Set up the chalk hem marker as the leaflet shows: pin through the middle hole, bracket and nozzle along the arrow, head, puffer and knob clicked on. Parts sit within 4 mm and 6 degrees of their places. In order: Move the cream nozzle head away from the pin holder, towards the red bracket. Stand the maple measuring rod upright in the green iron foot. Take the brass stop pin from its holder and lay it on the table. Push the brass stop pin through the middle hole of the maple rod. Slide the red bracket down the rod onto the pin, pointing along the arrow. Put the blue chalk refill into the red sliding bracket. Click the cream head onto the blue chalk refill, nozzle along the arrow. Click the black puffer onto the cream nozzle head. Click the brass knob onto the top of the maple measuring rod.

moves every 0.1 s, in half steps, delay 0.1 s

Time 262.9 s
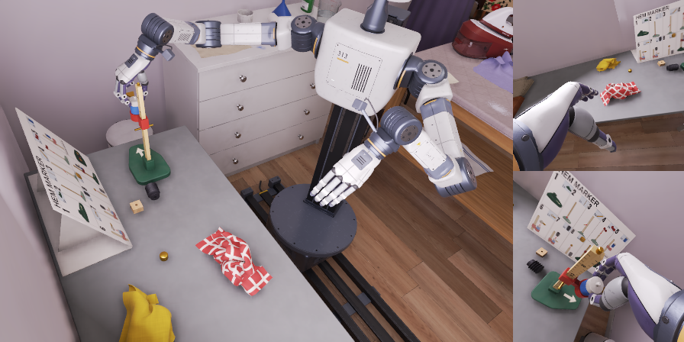C545 R425683503503600499418502442031t514523625i524570626m506568625r490543556l478542551e475667587 L564676420475594523567500574096t515512623i521394624m504394625r487393622l472396602e658682439

Rt501490500i500510500m500511500r500498503l500499501
R500498500t501493500i500507500m500508500r500497504l500498505
R500494500t501496500r500498506l500499504
R500488500l500499503
R500476500l500500502
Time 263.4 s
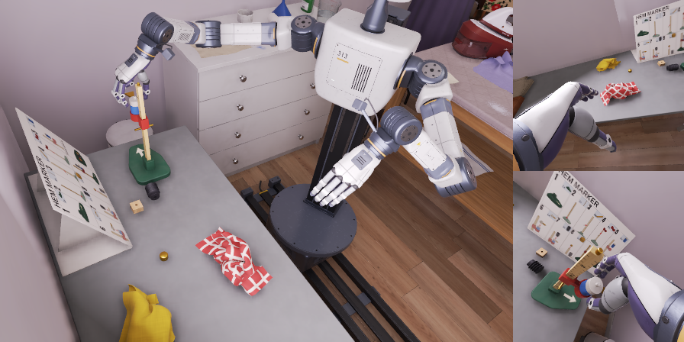C545 R425682503503600499418502442050t515514625i524579626m506579625r490540561l478540555e475666587 L564676420475594523567500574096t515512623i521394624m504394625r487393622l472396602e658682439

R502464502t500501500r500500502
R511454509r500500502l501500502
R524452517r500500502
R543464529502498502500r500500502l500500502
R560480539r500500502
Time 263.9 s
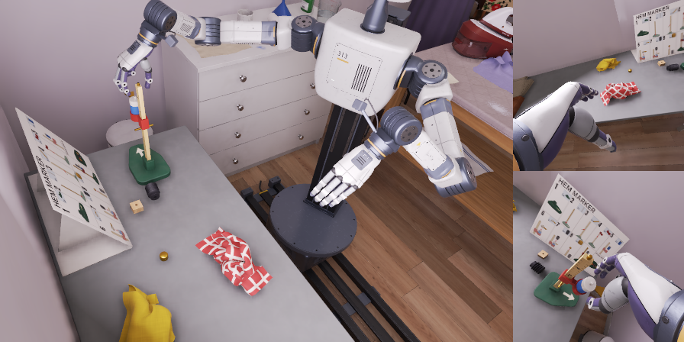C545 R428672505502600499418501442049t515515625i524579626m506579625r490540564l479540558e474664586 L564676420475594523567500574096t515512623i521394624m504394625r487393622l472396602e658682439

R569506547500498502500l500500501e511488578
R569528547500496500500e516490585
R559544541500496500500l501499501e519488579
R548548532
R534538520
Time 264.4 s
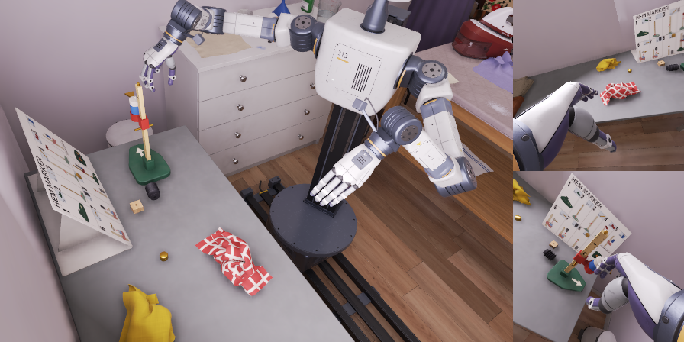C545 R445677516500600500420500440049t515515625i524579626m506579625r490540566l479539560e477661604 L564676420475594523567500574096t515512623i521394624m504394625r487393622l472396602e658682439

R521524511500498500500
R507512505
R502504502
hold
hold
B501503502
